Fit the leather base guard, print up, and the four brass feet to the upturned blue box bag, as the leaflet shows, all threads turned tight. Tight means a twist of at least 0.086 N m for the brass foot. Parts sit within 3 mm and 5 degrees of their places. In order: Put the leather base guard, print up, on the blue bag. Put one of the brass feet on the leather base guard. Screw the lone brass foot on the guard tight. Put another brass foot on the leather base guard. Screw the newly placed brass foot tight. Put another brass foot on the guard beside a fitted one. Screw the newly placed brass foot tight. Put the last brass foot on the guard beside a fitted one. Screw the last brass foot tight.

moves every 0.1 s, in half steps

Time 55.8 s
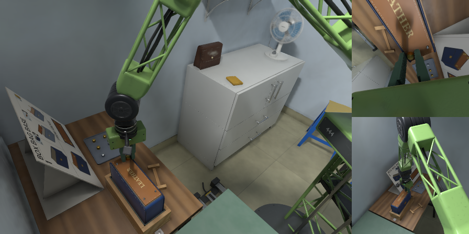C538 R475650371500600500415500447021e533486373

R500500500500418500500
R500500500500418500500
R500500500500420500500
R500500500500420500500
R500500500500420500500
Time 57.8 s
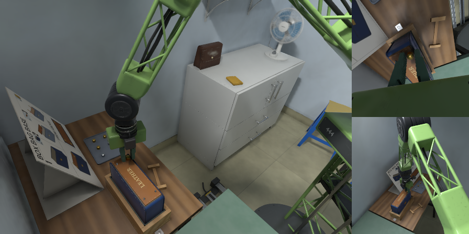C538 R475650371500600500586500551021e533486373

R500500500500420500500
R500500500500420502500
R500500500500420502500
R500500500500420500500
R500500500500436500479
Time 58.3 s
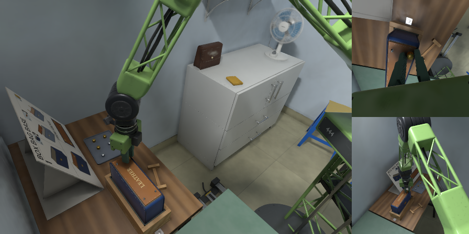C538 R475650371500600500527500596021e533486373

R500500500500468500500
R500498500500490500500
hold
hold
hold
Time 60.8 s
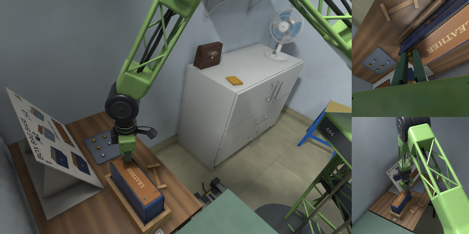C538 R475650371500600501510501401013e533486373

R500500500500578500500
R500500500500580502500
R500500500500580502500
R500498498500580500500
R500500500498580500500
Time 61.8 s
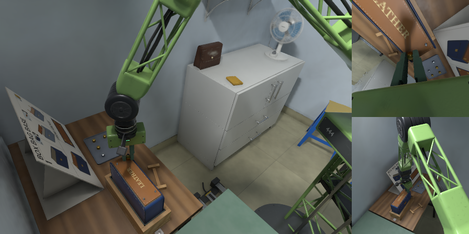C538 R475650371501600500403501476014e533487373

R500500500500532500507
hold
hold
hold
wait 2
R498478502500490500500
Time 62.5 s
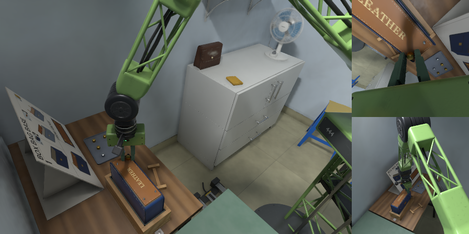C538 R475649371501600500401501483021e533487373

R495460505500478500509
R482462521500470502500
R464480538500466500500
R456492546500464500500
R456496546500462500500
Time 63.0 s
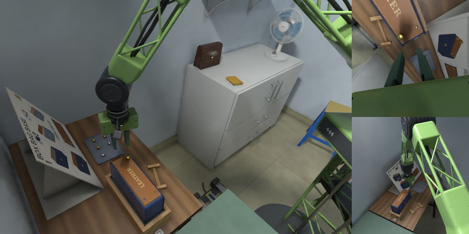C538 R467642380500600500411500454030e535484378

R456498546500462500500
R454502546500464500500
R454500548500464500500
R456500546500462500500
R456502546500462500500
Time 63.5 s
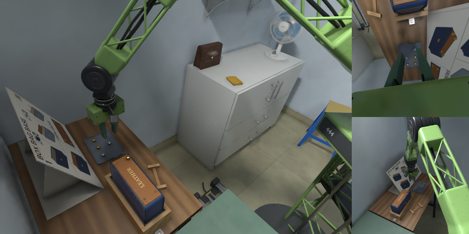C538 R455642393501600500434501425030e531491387

R456504546500464502500
R457508544500464502500
R457514544500464500500
R457520544500464500500
R461528541500462500500
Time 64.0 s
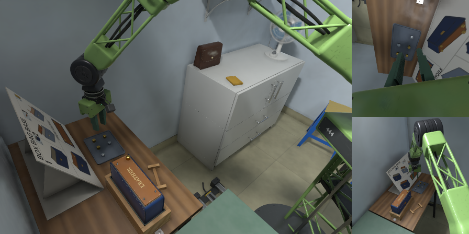C538 R443646405501600500464500407030e526501395

R466536538502462502500
R469546533502464502500
R475552524500464500500
R482558517500464500500
R487560512500464502500
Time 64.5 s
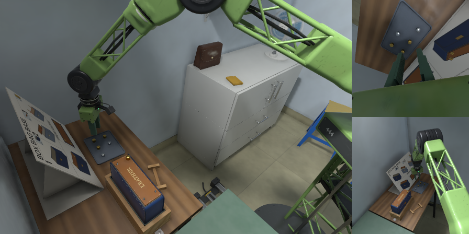C538 R436660412501600500499500400030e520516400

R492562509500462502500
R497564504500464500500
R500560500500468500500
R500544500500478502500
R500528502502490502500
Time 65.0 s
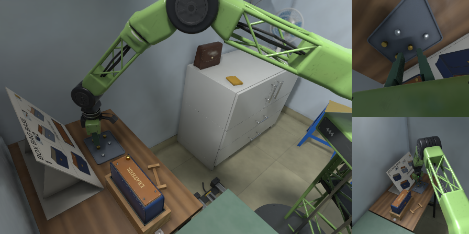C538 R435674413500600500527500404030e516529401

R502516500
R500510498500500500500
hold
hold
hold
hold
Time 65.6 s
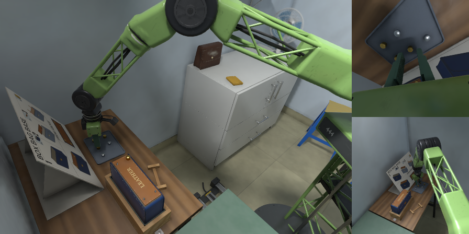C538 R435676413500600500528500404030e515530401

R500520500500500500495
R500540500
R500544500
R500532500
R500516500
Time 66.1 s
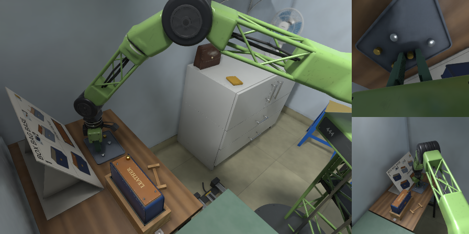C538 R435685413500600500528500404025e513537401

hold
hold
R500500500500500500475
hold
hold
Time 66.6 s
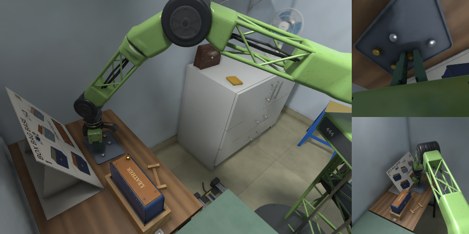C538 R435685413500600500528500404014e513537401

hold
hold
hold
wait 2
R502480500500494500500
R502456500500486500500
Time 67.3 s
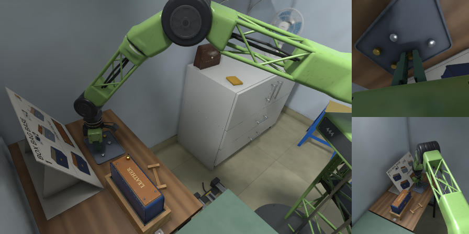C538 R435684413500600500529500404013e514536401

R500436500500476500500
R500432500500468500500
R500428498500464500500
R503428496500462498500
R506430491500462498500
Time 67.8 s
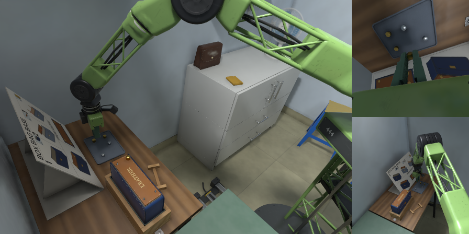C538 R435665412500600500557500418013e518521400

R511432484500462500500
R519432477500464500500
R522438470500464500500
R528450461500462498500
R534458454500462498500
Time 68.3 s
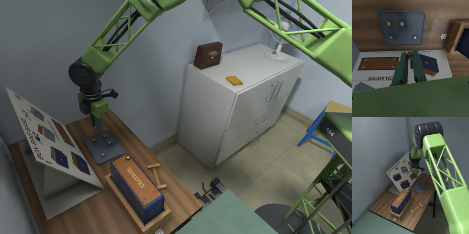C538 R441647405500600500582500443013e524505395

R537468448500462500500
R541478445500462500500
R542488441500464498500
R542494441500464498500
R544498441498462500500
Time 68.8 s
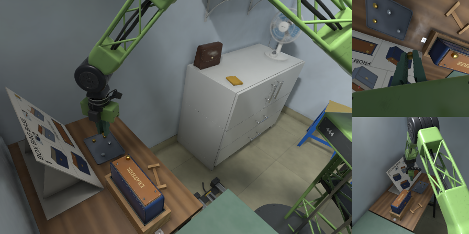C538 R452642390500600501597500476013e530493385

R544500443498462500500
R542500443500464500500
R544500441500464498500
R544500441500462498500
R542500441500462500500
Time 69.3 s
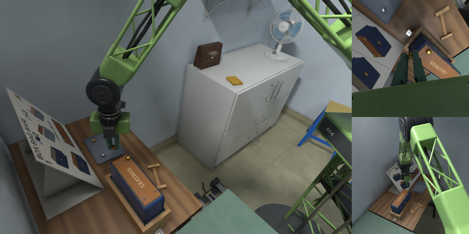C538 R465642374500600500599500512013e534486375

R542500441500462500500
R544500441500462500500
R544500441500464500500
R542498441500464500500
R542498443498462498500
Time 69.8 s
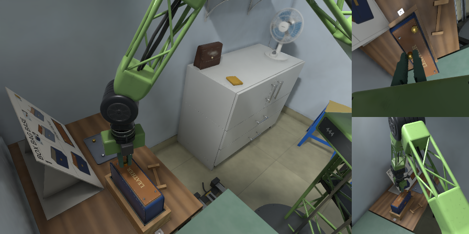C538 R477642358499600500588500547013e538480363

R544500441498462498500
R544502441500464500500
R542500441500464500500
R540500445500464500500
R538502451500468500500
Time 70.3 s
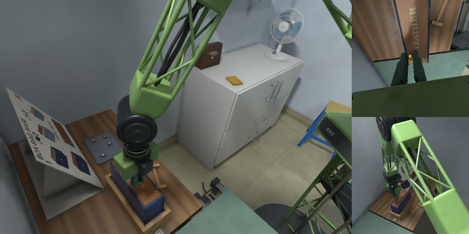C538 R489642342500600500566500575013e542477352

R528506463500480500500
R517510477500490498500
R509508487
R505504493
hold
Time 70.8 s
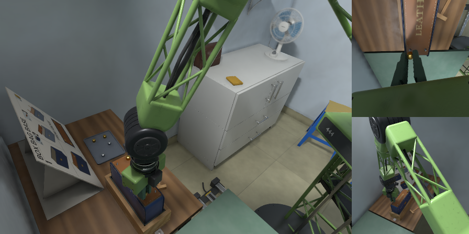C538 R494644335500600500558500581013e543477347

hold
hold
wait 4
R500502502
R498506502
R498508500
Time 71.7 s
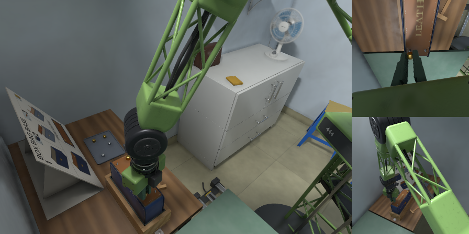C538 R493645336500600500558500581013e543477347

R498510500
R498510500
R500510500
R500510500
R500508500
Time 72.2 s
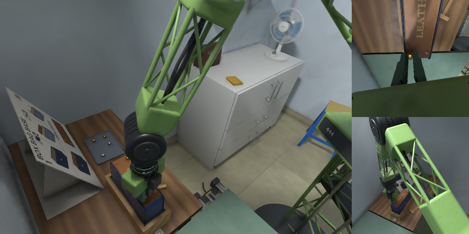C538 R493647336500600500558500581013e541479346

R500508500
R500506500
R500506500
R500506500
R500506500
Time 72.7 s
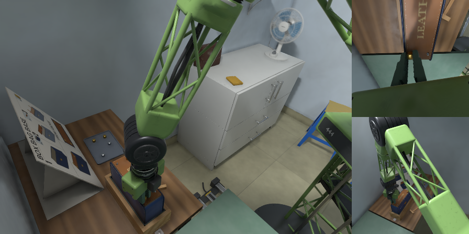C538 R493649335500600500558500581013e541481346

R500500500
hold
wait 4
R500500502500534500500
R500502502500568500500
R500502502500580500500
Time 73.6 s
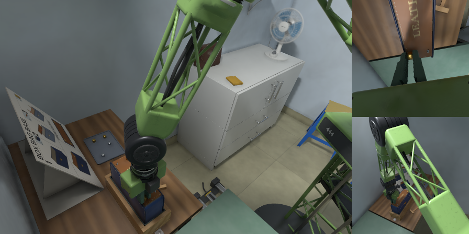C538 R493649335500600500577500564013e541481346

R500502500500580500500
R500502500500580500500
R500502502500582500500
R500502502500582500500
R500502502500580500500
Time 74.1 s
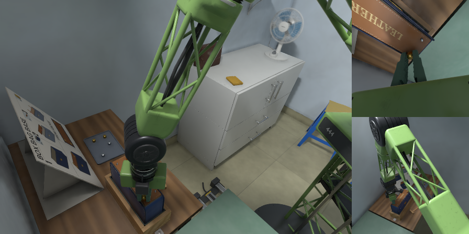C538 R493649335500600500600500492013e540481346

R500502502500580500500
R500502502500580500500
R500500502500580500500
R500502502500580500500
R500502502500582500500
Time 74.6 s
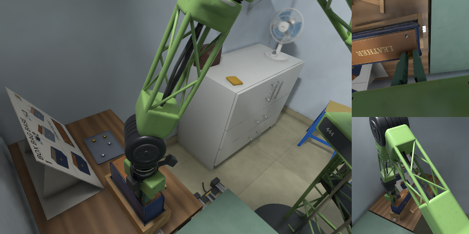C538 R493649335500600500566500425013e540481346

R500500502500582500500
R500500502500580500500
R500500502500580500500
R500500502500580500500
R500500502500580500500
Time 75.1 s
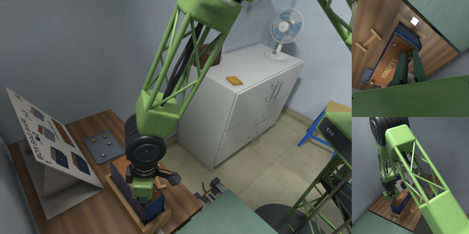C538 R493649336500600500495500400013e541481346

R500500502500580500500
R500500500500580500500
R500500500500580500500
R500500500500580500500
R500500502500580500500
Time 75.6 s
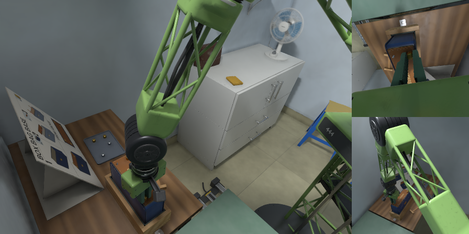C538 R493649336500600500426500432013e541481346

R500500502500580500500
R500500500500580500500
R500500500500580500500
R500500500500580500500
R500500500500580500500
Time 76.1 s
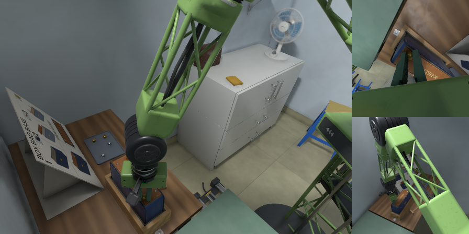C538 R493649336500600500400500503013e541481346

R500500500500580500500
R500500500500580500500
R500500500500580500500
R500500500500580500500
R500500500500578500500
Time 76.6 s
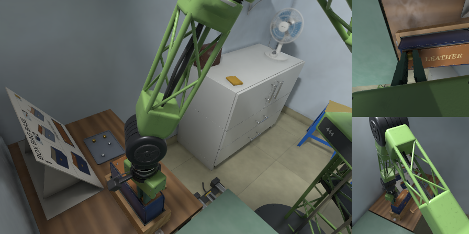C538 R493649336500600500431500572013e541481346

R500500500500570500510
R500500500500540500508
hold
hold
hold
hold
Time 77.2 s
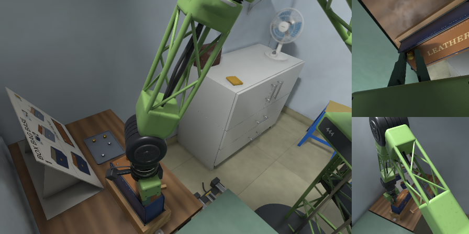C538 R493649336500600500457500590021e541481346

R498500500500466500500
R498500500500430500500
R500500500500420500500
R500500500500420500500
R500500500500420500500
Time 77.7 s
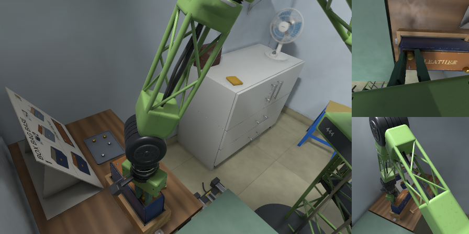C538 R493649336500600500411500546021e540481346

R500500500500420500500
R500500500500420500500
R500500500500420500500
R500500500500420500500
R500500500500420500500
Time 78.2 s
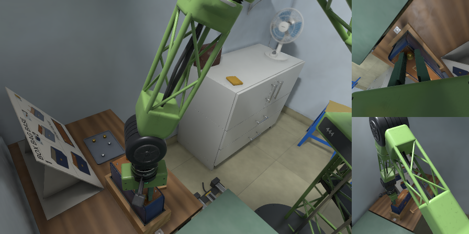C538 R493649336500600500404500471021e541481346

R500500500500420500500
R500500500500420500500
R500500500500420500500
R500500500500418500500
R500500500500418500500
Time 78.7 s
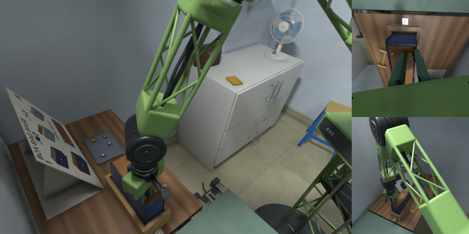C538 R493649336500600500453500412021e541481346

R500500500500420500500
R500500500500420500500
R500500500500420500500
R500500500500420500500
R500500500500420500500
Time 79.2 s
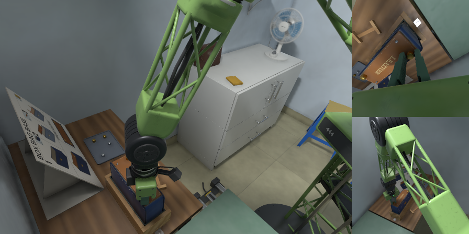C538 R493649336500600500528500404021e541481346

R500500500500420500500
R500500500500420500500
R500500500500420500500
R500500500500420500500
R500500500502420500500
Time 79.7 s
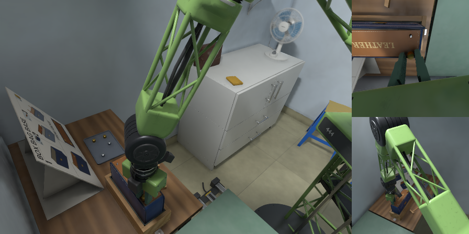C538 R493649336500600500587500451021e540481346

R500500500502420500500
R500500500500420500500
R500500500500420500500
R500500500500420500500
R500500500500420500500
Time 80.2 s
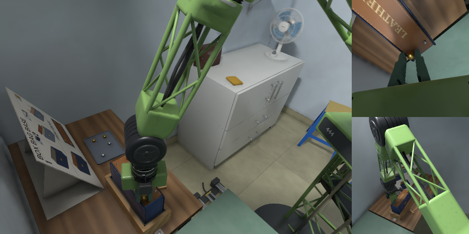C538 R493649335500600500596500526021e541481346

R500500502500420500500
R500500500500418500500
R500500498500418500500
R500500500500420500500
R500500500500420500500
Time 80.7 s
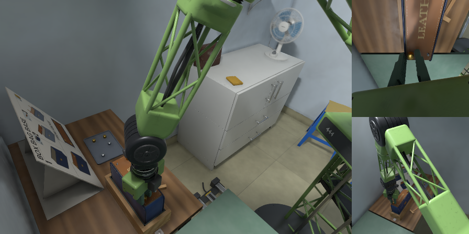C538 R493649336500600500550500587021e540481346

R500500500500420500500
R500500500500420500500
R500500500500438500479
R500500500500468500500
hold
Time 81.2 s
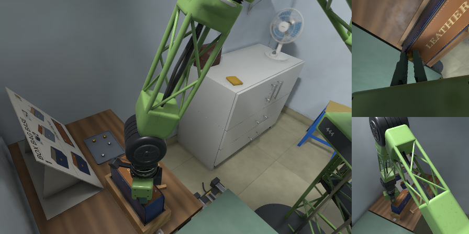C538 R493649336500600500499500600014e541481346

hold
R500500500500500500500
hold
hold
R500500500500534500500
R500500500500570500500
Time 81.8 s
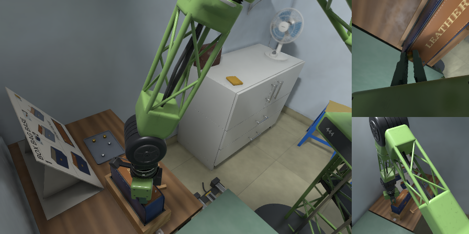C538 R493649336500600500509500600014e540481346

R500498500500580500500
R500500500500580500500
R500500500500580500500
R500498500500582500500
R500500500500582500500
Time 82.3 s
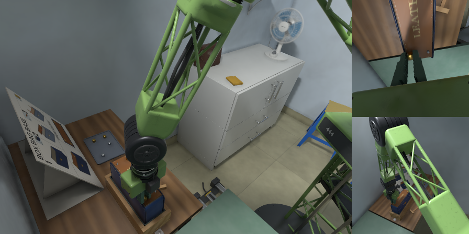C538 R493649336500600500577500564014e540481346

R500498500500580500500
R500498500500580500500
R500498500500580500500
R500498500500580500500
R500498500500582500500
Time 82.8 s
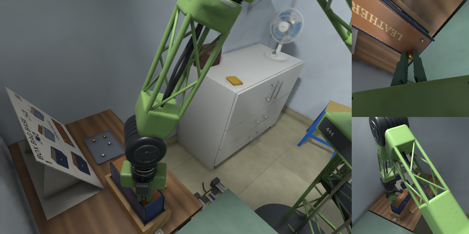C538 R493649335500600500600500492014e540481346

R500498500500582502500
R500498502500580502500
R500498502500580500500
R498500500500580500500
R498500500500580500500
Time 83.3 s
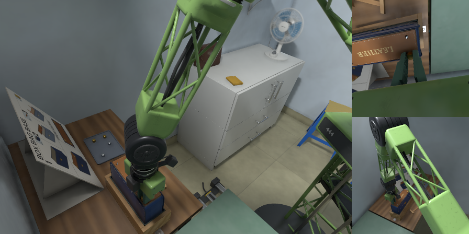C538 R493649336500600500565500424014e540481346

R500498500500580500500
R500498500500582500500
R500498500500582500500
R500498500500580500500
R500498502500580502500
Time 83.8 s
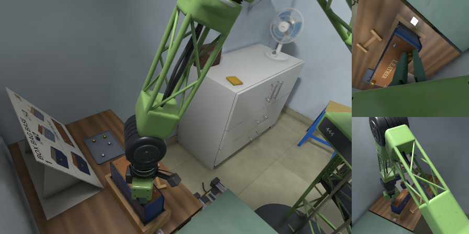C538 R493649335500600500493500400014e540481346

R500498502500580502500
R500500500500580500500
R500500500500582500500
R500500500500580500500
R500498502498578500500
